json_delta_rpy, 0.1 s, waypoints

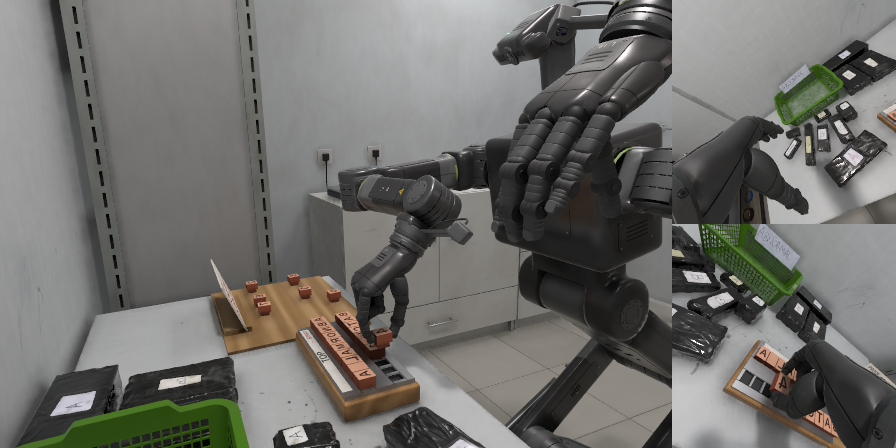R 508 85 93, 0 0 -100, 100 -3 0, 13, tips 15 28 124, 16 66 125, 6 45 63, -10 43 56, -22 42 50. L 498 398 336, 0 0 -100, -100 0 0, 96, tips 15 12 123, 21 -106 124, 4 -106 125, -13 -107 122, -28 -104 102. Base. Camera 808 664 415, -36 -91 -21, -92 38 -5

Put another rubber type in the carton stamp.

{"right": {"position": {"x": -0.1, "y": -1.1, "z": -12.3}, "grip": 0.00, "thumb": {"thumb_x": 0.8, "thumb_y": 11.2, "thumb_z": -2.6}, "index": {"index_x": 1.4, "index_y": -11.2, "index_z": -2.9}, "middle": {"middle_x": 0.0, "middle_y": -0.7, "middle_z": -0.3}, "ring": {"ring_x": -0.2, "ring_y": 0.3, "ring_z": -0.2}, "little": {"little_x": 0.4, "little_y": 0.0, "little_z": -0.1}}, "left": {"position": {"x": 0.2, "y": 0.3, "z": -0.3}, "rotation": {"roll": 0.0, "pitch": -0.1, "yaw": 0.0}}, "base": {"forward": 0.0, "left": -0.1, "turn_left": 0.0}}
